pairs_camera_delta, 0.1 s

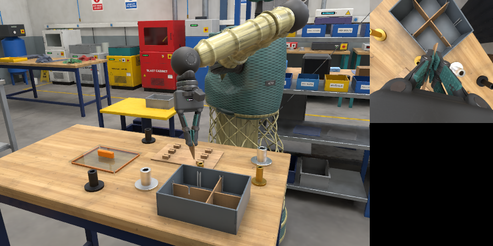R 19 50 857, 7 100 3, -99 8 -15, 2. Base. Camera 1362, -2 -94 -33

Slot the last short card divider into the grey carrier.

position x=-9 y=+18 z=-44 rotation rx=-0.2 ry=+11.3 rz=+4.0 grip=-2 | base forward=+0 left=+0 turn_left=+0.0
